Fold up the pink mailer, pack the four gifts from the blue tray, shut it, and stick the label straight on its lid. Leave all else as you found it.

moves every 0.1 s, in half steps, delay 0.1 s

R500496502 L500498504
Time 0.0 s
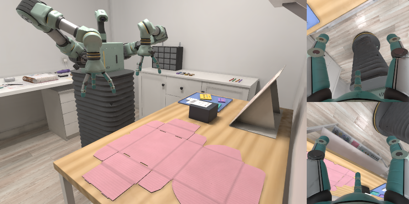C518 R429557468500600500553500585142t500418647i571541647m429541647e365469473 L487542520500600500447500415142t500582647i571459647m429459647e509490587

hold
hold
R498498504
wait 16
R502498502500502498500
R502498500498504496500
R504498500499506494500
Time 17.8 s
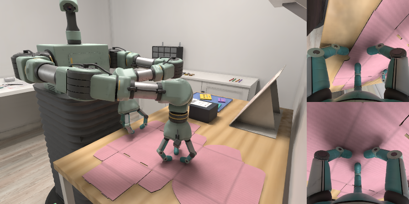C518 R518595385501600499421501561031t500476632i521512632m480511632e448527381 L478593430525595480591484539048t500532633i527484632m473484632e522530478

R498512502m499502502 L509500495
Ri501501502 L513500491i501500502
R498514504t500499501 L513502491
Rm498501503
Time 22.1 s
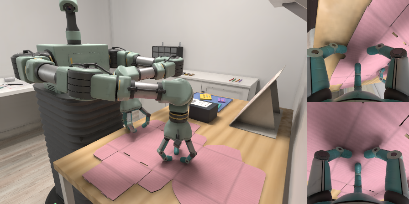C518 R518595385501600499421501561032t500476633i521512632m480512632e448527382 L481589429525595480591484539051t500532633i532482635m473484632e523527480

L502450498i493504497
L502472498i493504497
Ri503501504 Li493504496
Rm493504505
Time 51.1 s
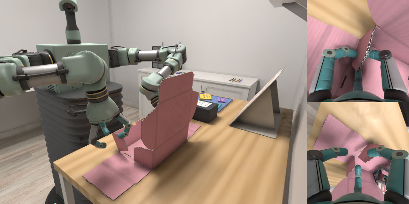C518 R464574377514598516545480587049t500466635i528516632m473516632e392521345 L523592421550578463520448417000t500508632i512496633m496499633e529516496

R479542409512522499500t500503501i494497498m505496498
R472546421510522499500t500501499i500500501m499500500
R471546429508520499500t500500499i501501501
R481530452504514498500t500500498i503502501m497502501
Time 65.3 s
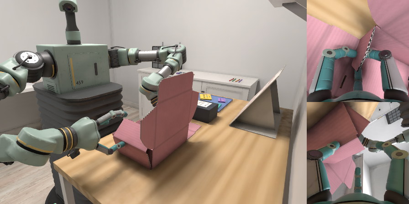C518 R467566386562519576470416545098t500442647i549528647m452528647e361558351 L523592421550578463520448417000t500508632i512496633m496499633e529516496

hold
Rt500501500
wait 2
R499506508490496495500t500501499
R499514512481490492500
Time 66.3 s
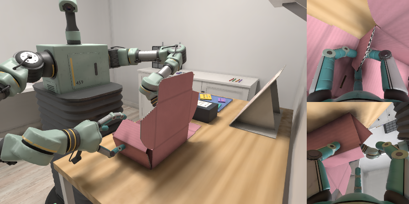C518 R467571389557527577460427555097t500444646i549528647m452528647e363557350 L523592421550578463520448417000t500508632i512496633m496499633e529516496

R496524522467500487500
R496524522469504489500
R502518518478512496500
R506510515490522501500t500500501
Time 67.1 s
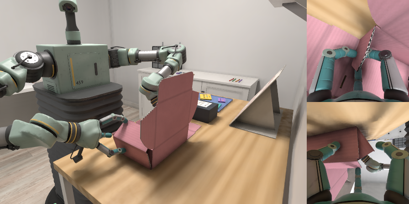C518 R468577393570541559470442576097t500443647i549528647m452529647e357555350 L523592421550578463520448417000t500508632i512496633m496499633e529516496

R515502508503528508500
R513500507503526508500
R510500505503518506500m500499500
hold
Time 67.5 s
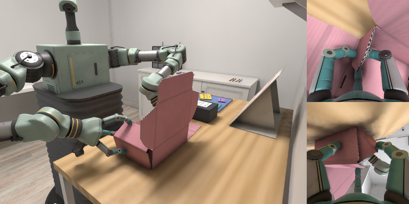C518 R470578394577543547486440579098t500444647i549528647m451529647e357553350 L523592421550578463520448417000t500508632i512496633m496499633e529516496

Rm500498500
Rt500501499
hold
R504498502500500502500t500499500i498499500m500499500 Lt500488492i485506488m515507486
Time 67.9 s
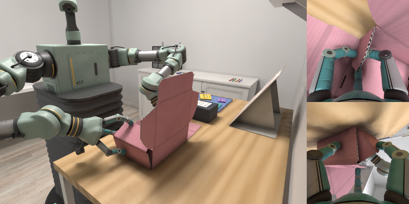C518 R470578394578544545488439579098t500444646i549528647m450528646e357553350 L523592421550578463520448417000t500508632i512496633m496499633e529516496

R506496503497500510500t500506500i492495500m509495500 Lt500486491i482507486m517508484
R508494501492500515500 Lt500486490i482507485m518509483
R512492501490500521500t500507500
R512492501490500523500t500508500i494497500
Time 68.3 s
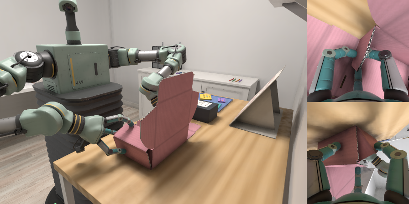C518 R471578394574551544493441581087t500446646i544525647m457525647e361552348 L523592421550578463520448417000t500508632i512496633m496499633e529516496

R512492501490500523500t500509500i495497500m503497500
R512492501490500523500t500509500i495496500m503497500
R512492501488500521500t500509499i494495499m504496499
R512492501488500521500t500508499i493495499m505495499
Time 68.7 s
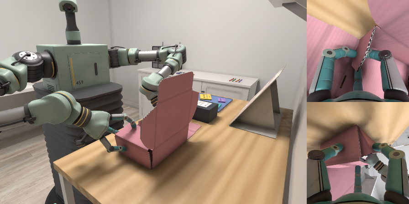C518 R473577394566563540501446584078t500452647i541523647m460523646e369548346 L523592421550578463520448417000t500508632i512496633m496499633e529516496

R512494501486500519500t500508499i492496499m505496499
R512494501486500519500t500508499i492496499m506496500
R510494501486500519500t500507499i492496498m506496499
R510494503488500519500t500506499
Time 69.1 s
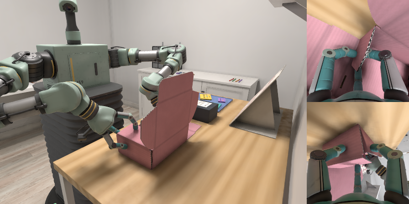C518 R474577394558574534507454588065t500459646i536519646m465519646e377543345 L523592421550578463520448417000t500508632i512496633m496499633e529516496

R508498503486500515500
R508502503483502510500t500504499i495498499
R506504505481502508500
R506504505481502508500
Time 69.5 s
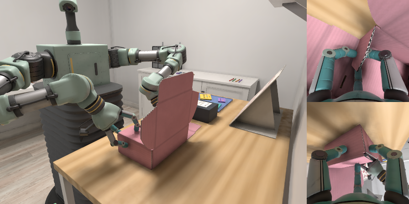C518 R475577394553581526511463592059t500462645i533518645m468518645e383540345 L523592421550578463520448417000t500508632i512496633m496499633e529516496

R506506505484502516500t500502499m501499499e544470501
R506506505487504525500
R506508505489506531500t500502499i498498499
R503508506489508533500
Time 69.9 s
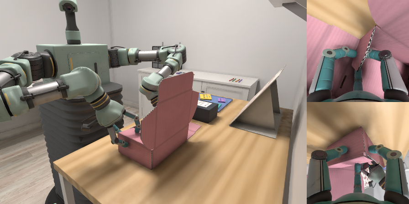C518 R476578394543589518516473595057t500463644i532518645m469517644e392534346 L523592421550578463520448417000t500508632i512496633m496499633e529516496

R503510506488508535500
R503510506490508535500i498498499
R501512506491506531500t500501499
R500514504491506525500
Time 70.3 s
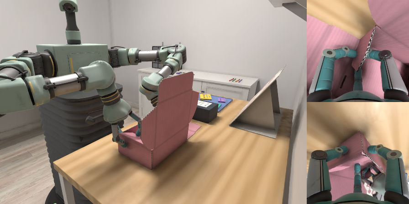C518 R476580395524596511525483595056t500463644i531517643m468517644e404528349 L523592421550578463520448417000t500508632i512496633m496499633e529516496

R498514504492504521500t500501499m501500499
R496514502494504519500i498500499m503500498
R498510502497504514500
Rt500501499i497499498
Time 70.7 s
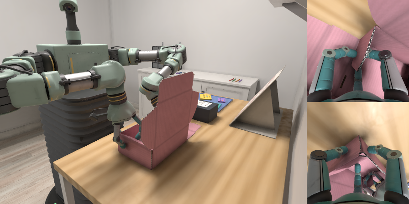C518 R475582395514599506529490595055t500464643i531517643m469517643e409526351 L523592421550578463520448417000t500508632i512496633m496499633e529516496

Rt500503499i496498498m503498499
Rt500504498i495497498m504497499
Rt500505498i494497498m504496498
Rt500506497i493496497m506496497
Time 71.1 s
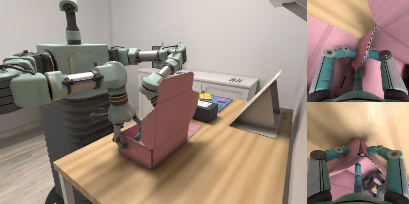C518 R475583395512599506530491595052t500465642i529516642m472516642e410525351 L523592421550578463520448417000t500508632i512496633m496499633e529516496

Rt500506497i493495497m505496497
Rt500507496i493495496m505496497
Rt500507496i493495496m504496497
Rt500507497i493494496m504496498
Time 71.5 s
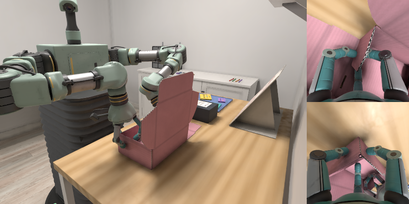C518 R475583395512599506530490595045t500467640i527515640m475514639e410526351 L523592421550578463520448417000t500508632i512496633m496499633e529516496

Rt500507497i493494496m504496498
Rt500508496i492494495m504496497
R500496500t500507496i493494496m503497498
Rt500505496i495495494m501498497
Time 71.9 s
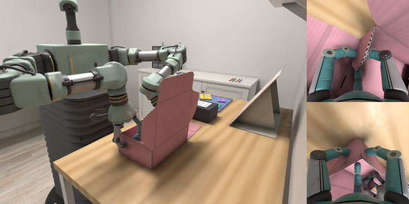C518 R475583395512599506530490595041t500469639i525514638m478512637e410526351 L523592421550578463520448417000t500508632i512496633m496499633e529516496

Rt500505493i496496491m499500494
Rt500504497i498498496m500500498
Rt500501501i500501503m500500502
Rt500498505i501502507m500500504
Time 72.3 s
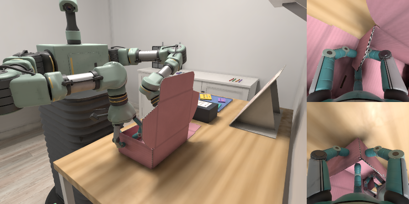C518 R475583395512599506530490595042t500468637i526513635m477513635e410526351 L523592421550578463520448417000t500508632i512496633m496499633e529516496

Rt500498505i502502507m498500502
Rt500495506i502502506m496501500
Rt500494507i506504507m491505499
Rt500491505i511508506m484510507
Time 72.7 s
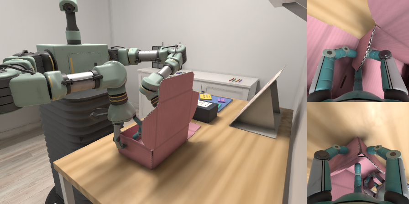C518 R475583395513599506530490595050t500464643i530516643m475514636e410525351 L523592421550578463520448417000t500508632i512496633m496499633e529516496

Rt500492501i512509503m483510509
Rt500496500i506505500m486508509
Rt500501498i500500499
Rt500503498i496497497m499500502
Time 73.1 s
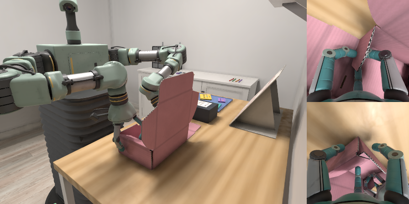C518 R475583395513599506530490595079t500456646i540524647m455526646e410525351 L523592421550578463520448417000t500508632i512496633m496499633e529516496

Rt500502498i496497497m503498501
Rm505497500
Rm507496499
Rm508495498
Rm509494498
Rm509494498
Rm510493498
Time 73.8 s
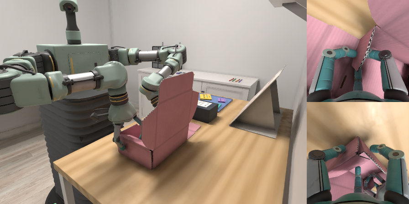C518 R475583395513599506530490595072t500458644i536521644m458525645e410526351 L523592421550578463520448417000t500508632i512496633m496499633e529516496

Rm510493498
Rm510493498
Rm508494498
hold
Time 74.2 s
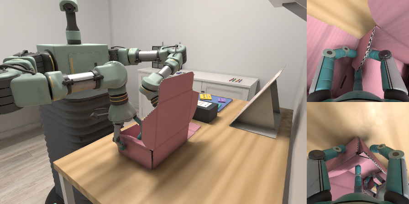C518 R475583395513599506530490595068t500458644i536521644m464522644e410525351 L523592421550578463520448417000t500508632i512496633m496499633e529516496

hold
R494502499500500502500t500501500i498499500m505496499
R492502501498498504500t500507499i491495498m510493498
R490504501t500514497i483490495m518489495
R490504501498498504500t500514496i483490494m521488493
R490504501498498504500t500518494i480488491m529484488
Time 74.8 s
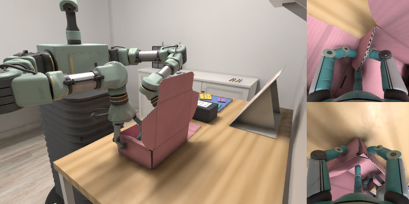C518 R474584395511599505529492595059t500464643i529517643m462521645e411525351 L523592421550578463520448417000t500508632i512496633m496499633e529516496

R490504503m531483487
R490504503500498504500t500515495i483488493m531484487
R490504503500498504500i489491495m529485488
R488504503500496504500
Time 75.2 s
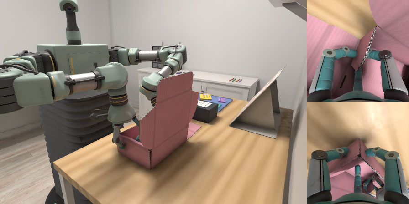C518 R473584395509599504528494596053t500467642i523516641m463520645e411525352 L523592421550578463520448417000t500508632i512496633m496499633e529516496

R488506503t500513496
R484508502498496500500
R482512502496498498500 Li482507485
R477516504494498495500i491489496
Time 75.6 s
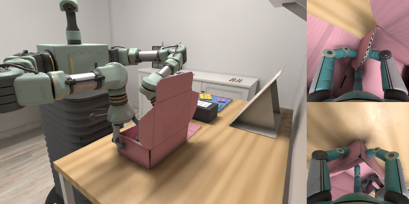C518 R473585396511599502527495596053t500468642i522517640m462520645e411525351 L523592421550578463520448417000t500508632i511496633m496499633e528516496

R476518501492498495500
R472522499483498494500t500511496i493489497m532487487
R472522495474500495500i489490495m531485488
R476520496476500498500
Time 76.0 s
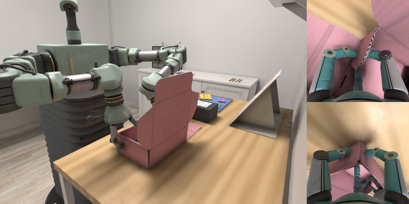C518 R471586396515599495526500597050t500472641i521515640m460520645e410525351 L523592420550578463520448417000t500508632i511497632m495500633e528516496

R483514494484500498500i490491496
R487512493492500499500m533485488
R489508493494502497500t500503499m534486488
R491506493496502496500
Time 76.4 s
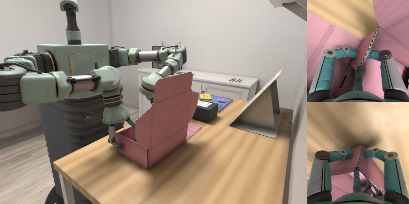C518 R470588395518597486526509596046t500477639i519515638m459519645e412524352 L523592420550578463520448417000t500508632i511497632m495500633e528516495

R493506493496502496500m534487488
R493506491496500496500
R493506491494500495500i491492497
Rt500501500m534488487
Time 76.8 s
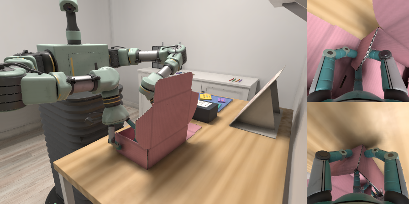C518 R470588395519597485526510596046t500477639i520515639m459519645e412524352 L523592420550578463519448417000t500508632i511497632m495500633e528516495

hold
Ri490492496
Rm534489487
hold
R498498500500500500500
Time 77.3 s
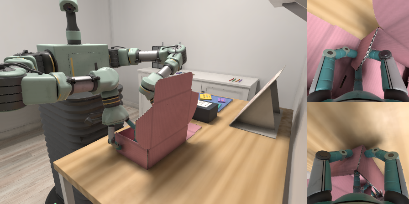C518 R470589395520597484526511596046t500477639i520515638m460518645e412524352 L523592420550578463520448417000t500508632i511497632m495500633e528516495

Rm534490487
Ri489492497
hold
R500498500500500500500i488493496m533492487
hold
